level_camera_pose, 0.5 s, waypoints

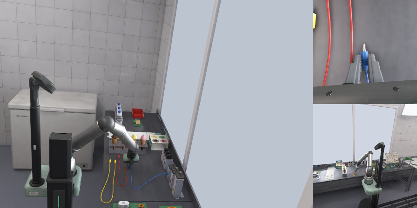R -58 1171 1730, -10 93 35, 96 0 29, 12. Base. Camera 1188, 5 35 94, 99 -13 0
R485793682490593535596500529012 B500500500

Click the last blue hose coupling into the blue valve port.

R489780684500593537600500499000
